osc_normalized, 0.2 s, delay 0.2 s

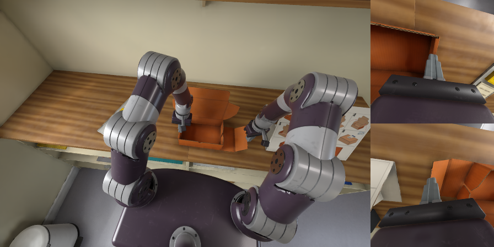R 418 -244 91, 1 1 -100, -38 92 0, 0. L 400 122 89, -10 7 -99, -6 99 8, 0. Base. Head 12 58. Camera 9 13 788, 52 11 -85, 21 -98 0

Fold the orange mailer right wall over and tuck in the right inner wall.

[0.023, -0.094, -0.071, 0.005, 0.004, -0.212, 1.00, 0.000, 0.000, 0.000, 0.000, 0.000, 0.000, 1.00, 0.000, 0.000, 0.000, 0.000, 0.000]
